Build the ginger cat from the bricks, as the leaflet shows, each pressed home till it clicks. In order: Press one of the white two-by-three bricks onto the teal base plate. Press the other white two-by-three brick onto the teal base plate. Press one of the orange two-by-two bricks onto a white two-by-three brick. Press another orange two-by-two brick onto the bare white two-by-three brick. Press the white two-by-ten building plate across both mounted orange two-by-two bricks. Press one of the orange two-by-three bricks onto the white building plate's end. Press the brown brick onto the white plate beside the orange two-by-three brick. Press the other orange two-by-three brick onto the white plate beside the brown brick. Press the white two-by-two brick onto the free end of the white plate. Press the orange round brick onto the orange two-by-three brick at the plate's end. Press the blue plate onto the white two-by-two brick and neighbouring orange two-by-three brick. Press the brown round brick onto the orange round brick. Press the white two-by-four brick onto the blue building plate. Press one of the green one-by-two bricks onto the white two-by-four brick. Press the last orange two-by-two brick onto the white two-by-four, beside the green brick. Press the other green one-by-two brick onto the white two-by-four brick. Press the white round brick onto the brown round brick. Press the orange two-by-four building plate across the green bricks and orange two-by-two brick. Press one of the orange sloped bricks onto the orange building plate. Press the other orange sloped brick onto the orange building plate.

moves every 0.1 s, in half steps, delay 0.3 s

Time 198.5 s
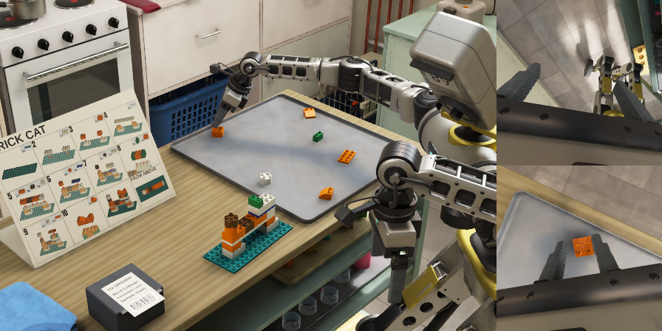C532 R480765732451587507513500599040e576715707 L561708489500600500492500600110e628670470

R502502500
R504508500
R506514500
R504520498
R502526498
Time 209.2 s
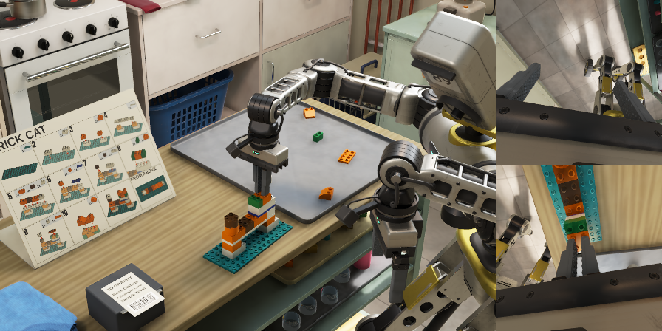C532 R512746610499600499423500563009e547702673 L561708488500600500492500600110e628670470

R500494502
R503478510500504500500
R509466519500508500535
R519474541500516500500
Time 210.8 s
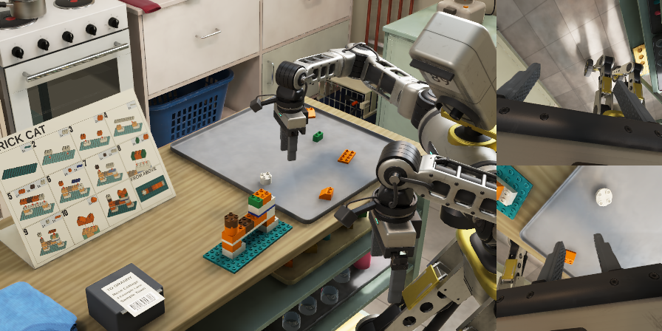C532 R532748660500600499479500598044e582706710 L561708489500600500492500600110e628670470

R538522594502536500500
R538522592502536500500
R538520592500536500500
R540522594500536498500
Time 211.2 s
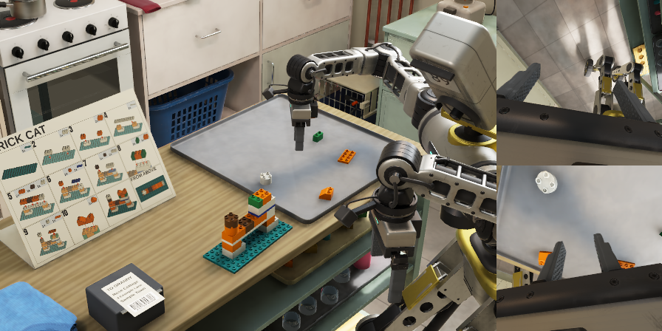C532 R540753681500600500507500600044e602709717 L561708489500600500492500600110e628670470

R540522594500536498500e564508500
R538522594500536500500e558512497 Le500502500
R538520592502536500500
R533522582502532500500
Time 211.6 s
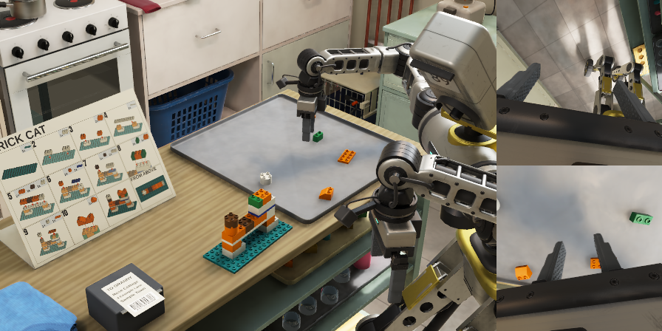C532 R548757701500600499534501594044e618710718 L561708489500600500492500600110e628670470

R530526568502526500500
R521528547500518500500
R512528527500512500500
R505520512
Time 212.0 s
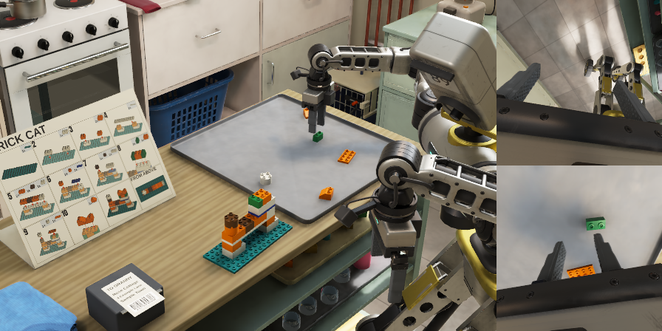C532 R555762720500600500556500583044e627711717 L561708489500600500492500600110e628670470

hold
R500500500
hold
R498502500
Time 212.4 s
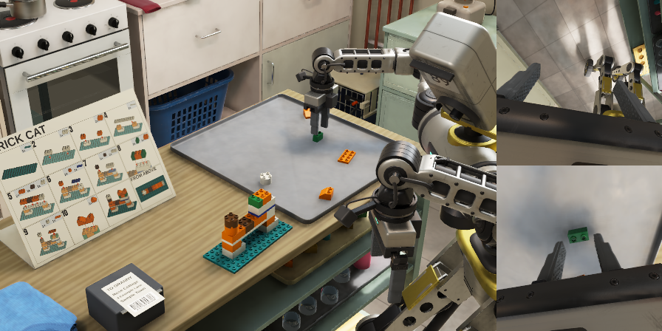C532 R557767723500600500560500580044e629711717 L561708489500600500492500600110e628670470

R500518498500502500500
R500532498
R500532498500502500500
R500522498
R500512500
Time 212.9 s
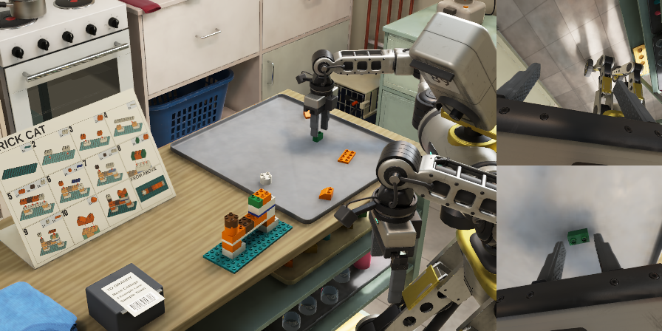C532 R557770723500600500561500579044e628711717 L561708489500600500492500600110e628670470

hold
hold
hold
R500500500500500500460
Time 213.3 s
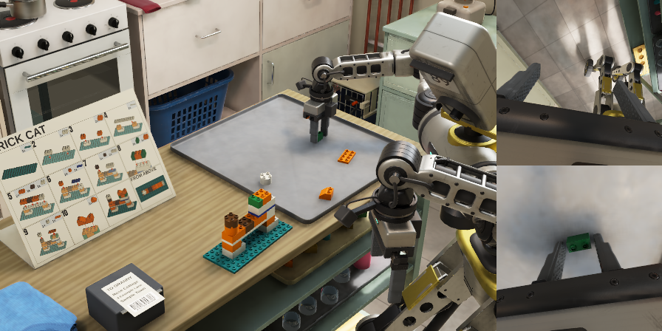C532 R557773723500600500562500579044e628710717 L561708489500600500492500600110e628670470

R500500500500500500460
R500500500500500500460
hold
R500490500
R500474500e504506498
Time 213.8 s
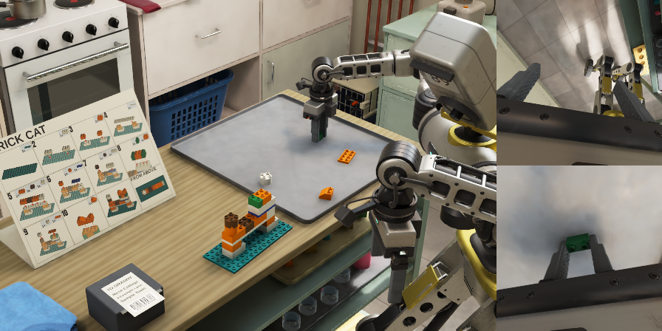C532 R557773723500600500561500579030e628710717 L561708489500600500492500600110e628670470

R495458490500496500500e500508500
R490448475502490500500
R481450453502480500500
R472462432500472500500
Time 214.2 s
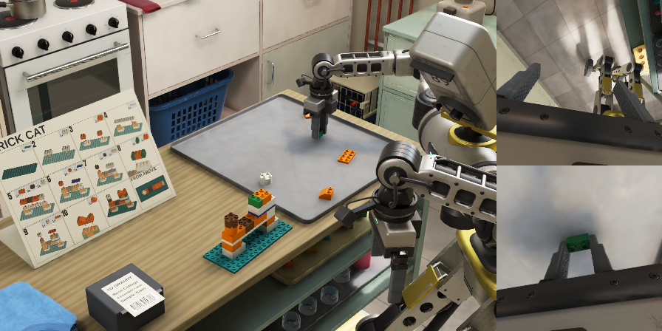C532 R556768722500600500561500580030e628711717 L561708489500600500492500600110e628670470

R467474418498466500500
R467480414498464500500
R467480414500464498500
R467480412500464498500
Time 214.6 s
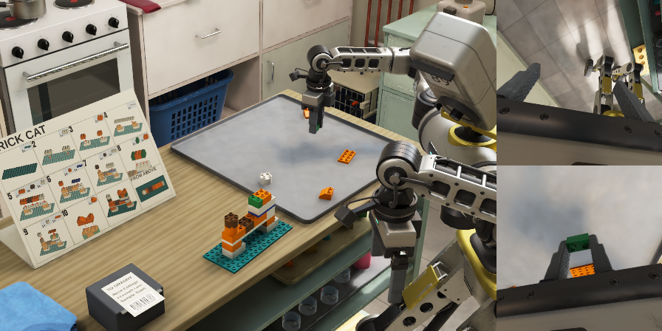C532 R551759708500600500544500590030e623711718 L561708489500600500492500600110e628670470

R465480412500464500500
R465480414498464500500
R467480416498464500500
R467480416500464500500
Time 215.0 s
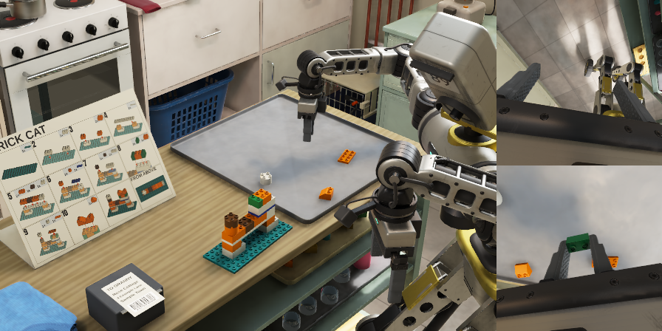C532 R544755689500600501517499598030e609710718 L561708489500600500492500600110e628670470

R465480414500466500500e423486479
R465480414498466500500e420482475
R467480414498464500500e422480469
R467482414500464500500e422482463
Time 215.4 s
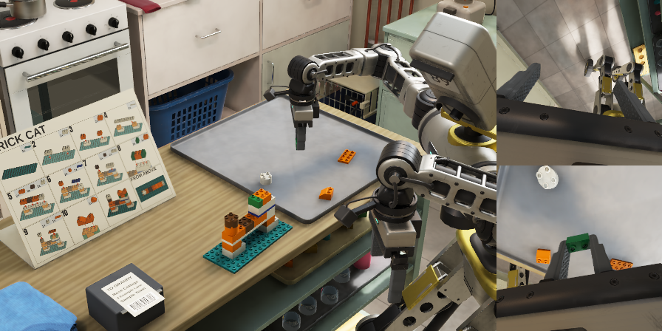C532 R537750670500600501490499600030e592708714 L561708489500600500492500600110e628670470

R465480414500464502500e421484455
R467480414500464500500e425490452
R467480416498466500500e429488446
R467480416498466500500e434482442
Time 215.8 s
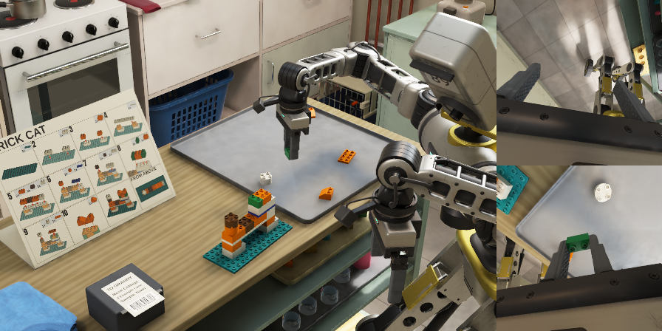C532 R530746651500600501463499593030e575704706 L561708489500600500492500600110e628670470

R467480414500464500500e436486436
R465482416500464502500e440486430
R467490422500468502500
R474498435498474500500
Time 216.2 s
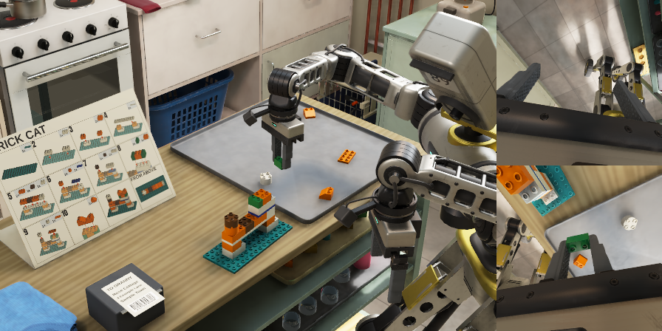C532 R523741632501600501440500580030e560701692 L561708489500600500492500600110e628670470

R481510453498480500500
R488520471500488502500
R495520486500494500500
R498510496
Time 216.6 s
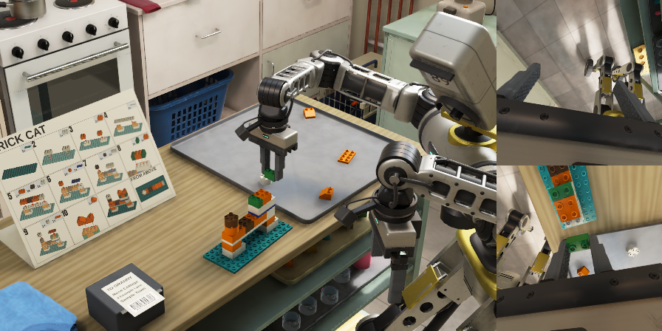C532 R517741617500600500425500566030e551699680 L561708489500600500492500600110e628670470

hold
hold
R500508502
R500518502
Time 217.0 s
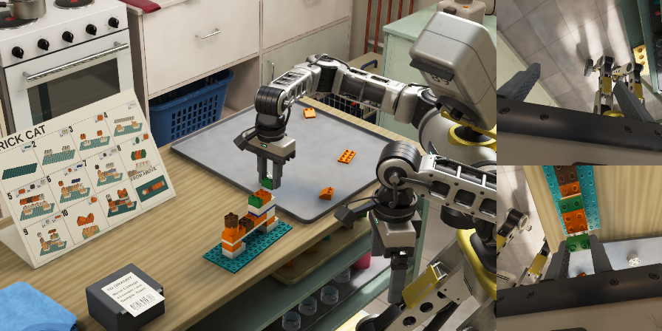C532 R517743615500600500423500563030e550701678 L561708489500600500492500600110e628670470

R500524502
R500524500
R500516498
hold
R500500500500498500500
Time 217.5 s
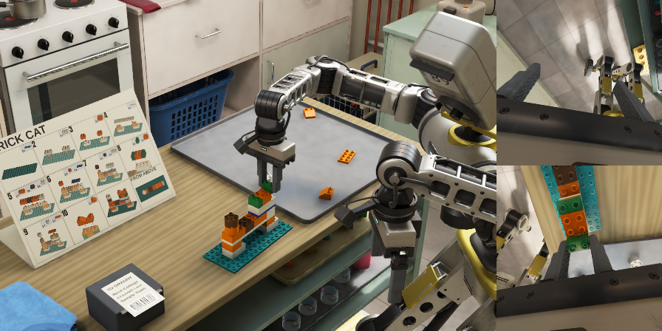C532 R517747616500600500423500564030e550703679 L561708489500600500492500600110e628670470

hold
hold
R498500500
R498502500
